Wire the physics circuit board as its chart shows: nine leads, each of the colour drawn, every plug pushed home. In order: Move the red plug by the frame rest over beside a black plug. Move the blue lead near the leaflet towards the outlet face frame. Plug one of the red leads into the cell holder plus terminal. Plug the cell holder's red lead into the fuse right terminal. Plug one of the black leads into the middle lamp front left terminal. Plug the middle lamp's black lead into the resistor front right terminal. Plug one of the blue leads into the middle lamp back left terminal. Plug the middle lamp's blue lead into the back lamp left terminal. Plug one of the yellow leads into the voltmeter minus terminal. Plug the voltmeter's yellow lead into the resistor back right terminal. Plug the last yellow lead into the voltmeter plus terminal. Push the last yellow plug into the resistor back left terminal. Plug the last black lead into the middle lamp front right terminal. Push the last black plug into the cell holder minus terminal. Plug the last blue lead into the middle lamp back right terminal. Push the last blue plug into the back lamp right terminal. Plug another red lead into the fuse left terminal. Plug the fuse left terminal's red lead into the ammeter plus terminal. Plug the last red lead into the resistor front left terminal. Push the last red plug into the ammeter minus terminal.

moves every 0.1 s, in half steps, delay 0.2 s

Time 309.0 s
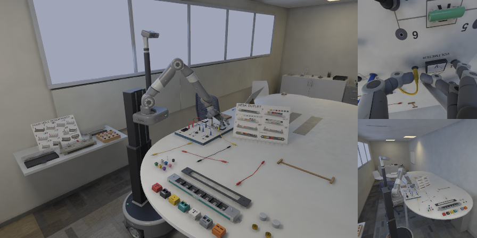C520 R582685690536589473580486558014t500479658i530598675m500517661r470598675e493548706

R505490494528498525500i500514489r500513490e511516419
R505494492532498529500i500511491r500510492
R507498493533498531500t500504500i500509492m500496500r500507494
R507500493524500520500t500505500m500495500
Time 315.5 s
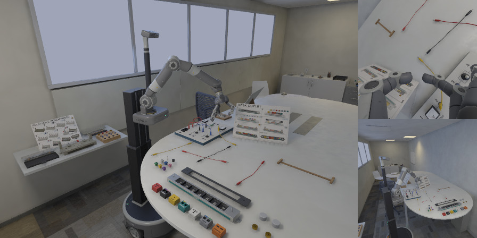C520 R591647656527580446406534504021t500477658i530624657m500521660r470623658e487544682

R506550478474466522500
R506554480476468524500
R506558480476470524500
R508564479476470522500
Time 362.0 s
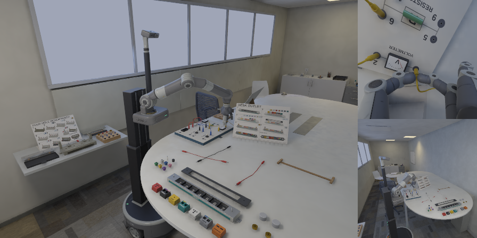C520 R602684708504600507542492590003t500484659i530608670m500510659r470614665e513577672

R500516502i500502499r500492505
R500520502r500492505
R500522502r500492505
R500524502
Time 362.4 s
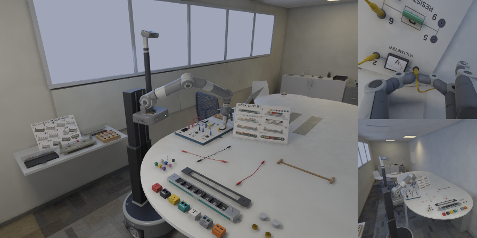C520 R602684709504600507542492590003t500484659i530604673m500510659r470605671e513577672

R502522500
R502522500
hold
hold
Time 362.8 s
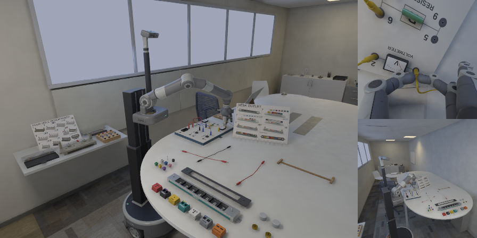C520 R602686709504600507542492590003t500483658i530607671m500510658r470599675e514578672

R502514500i500501499m500486494
R500508502t500507496i500505496m500492497r500509495
R498504502t500498499i500514489m500504501r500520487
R491500505t500494500m500510502e497500490
R479494510t500493500m500512502r500514490e491490487
R467484515502500500500t500494500m500510502r500511491e483472492
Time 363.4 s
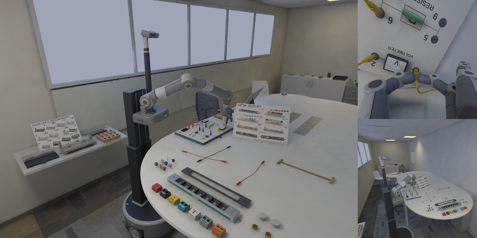C520 R602685709504600507542492591003t500483658i530607671m500510658r470606671e514578672

R460476517t500497500i500506495m500504501
R462470519i500505496
R486464519
R517458518t500501500i500505496
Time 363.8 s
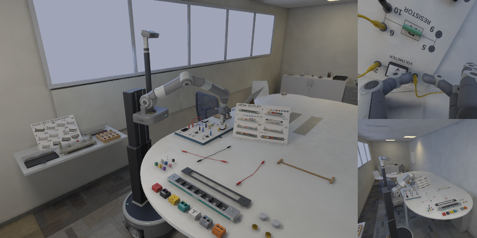C520 R595683712504600508542491590021t500477658i530616664m500521660r470622659e510573670

R546442522t500501500i500505496
R561428532500502500500i500505496
R563434536504514496500i500504496
R557450533509528493500
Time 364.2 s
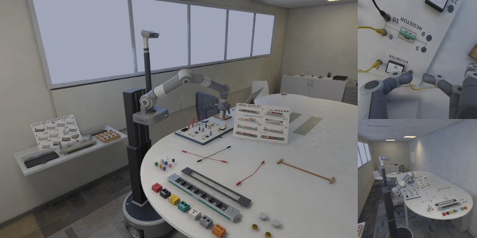C520 R598672716504600508542491590021t500477658i530620661m500521660r470624657e509570674

R554466527513538491500
R550478525515542489500
R546488524517542487500
R542490524519544488500
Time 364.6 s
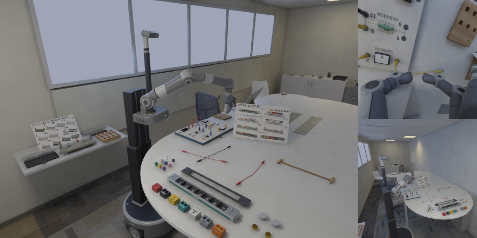C520 R611660724510599513558484580020t500477658i530624657m500521660r470624657e513573682

R540492522521544490500e501506490
R540496520523544490500e503508488
R540500520525544492500e501506490
R538502519525542492500e501506490
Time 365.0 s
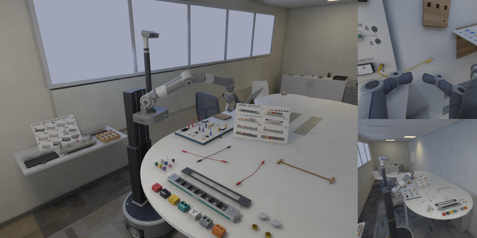C520 R621658729523595521579470553020t500477658i530624657m500521660r470624657e514574682

R536502519527542492500
R536502519529542493500
R539506517531540495500
R536510519532540497500
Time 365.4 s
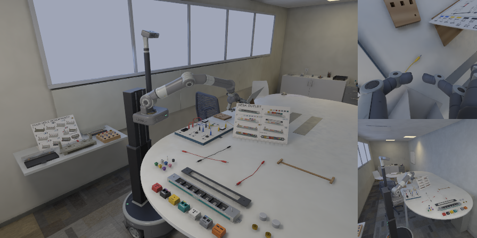C520 R630658734535589528589459518020t500477658i530624657m500521660r470624657e515576681

R538514519532540497500
R538516519534536497500
R534526519536534497500
R529538515536534499500
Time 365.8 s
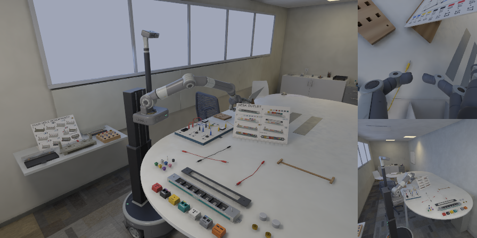C520 R638659738546582535589457484020t500477658i530624657m500521660r470624657e517580681

R517552508534534499500
R506562503534530499500
R498568498528522498500
R498564496520516500500
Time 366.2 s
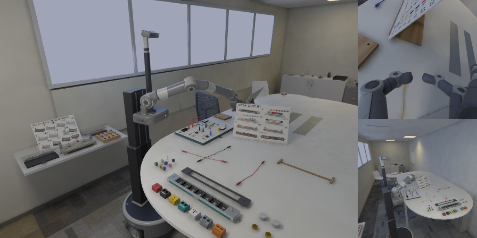C520 R646667743557571542579468447020t500477658i530624657m500521660r470624657e519586679

R498550498
R498534500504502498500
R498516500
R498504500500500500500
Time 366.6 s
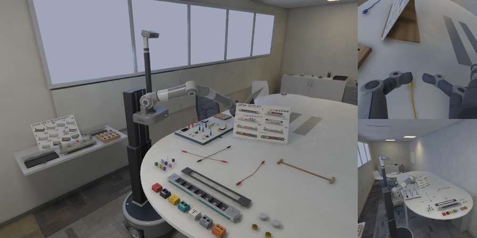C520 R646680742562564545571477434020t500477658i530624657m500521660r470624657e521594675

hold
hold
hold
hold
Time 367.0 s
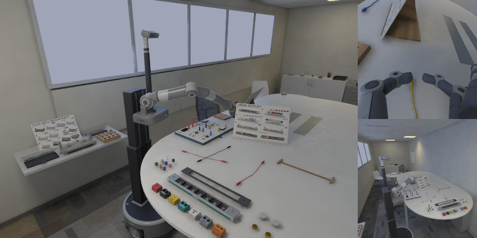C520 R646682742563564545571477433020t500477658i530624657m500521660r470624657e521595675

R498514498
R498530498500502500500
R500542498
R498546498500502500500
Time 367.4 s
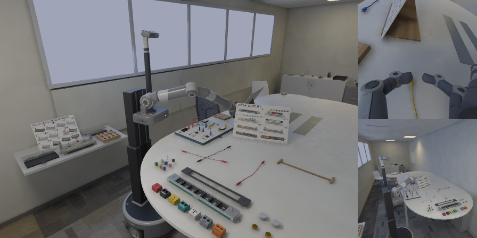C520 R646683742563564545571477433020t500477658i530624657m500521660r470624657e522596675

R498542498
R498532498
R500522500
R500512500t500504500m500495500
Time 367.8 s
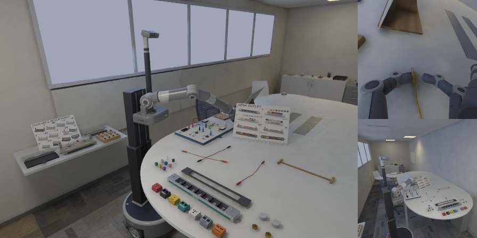C520 R646693742563564544570477432020t500477658i530624657m500521660r470624657e523601675

Rt500505500
Rm500495500
Rt500504500m500494500
Rt500503500m500495500
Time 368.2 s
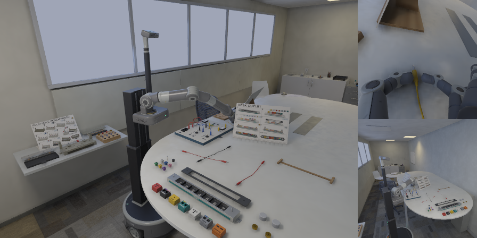C520 R646696742563564544570477432015t500480658i530624657m500518660r470624657e524603675

Rt500503500m500495500
R500504498t500504500m500494500
Rt500504500m500495500
Rt500502499m500495497
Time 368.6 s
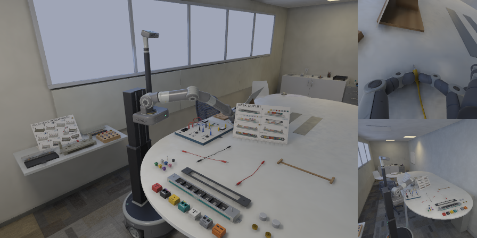C520 R646696742563564544570478432006t500483658i530624657m500512660r470624657e524603675

Rt500507495i500495505m500486490r500494505
Rt500512491i500493506m500478483r500493506
Rt500514490i500493506m500476483r500493506
Rt500516489i500492506m500476483r500492506
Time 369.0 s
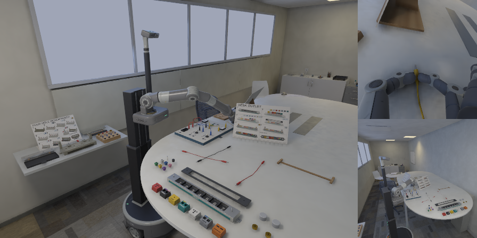C520 R646696742563564544570477432004t500484659i530624657m500511661r470624658e524604675

R500500500t500517489i500492506m500476484r500492506
R500496500i500492506m500476485r500492506
R500486500i500492505r500492505
R500480500t500514490i500492505m500481489r500492505
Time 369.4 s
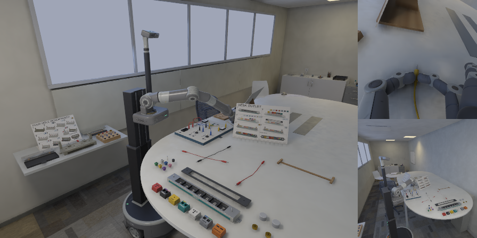C520 R646696742563564544570477432004t500483659i530615665m500510660r470614666e524604675

R498484498t500511493i500492505m500487493r500492505
Rt500509493i500492505m500489494r500492505
Ri500493504
Ri500496502m500489494r500497501
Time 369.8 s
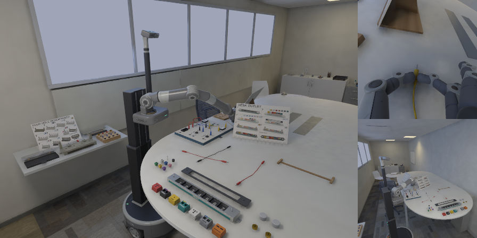C520 R646693742563564544570477432003t500483660i530605671m500510660r470605672e523601675

hold
hold
R496478504498498500500i500499500m500489494r500497501
R489458507496494502500
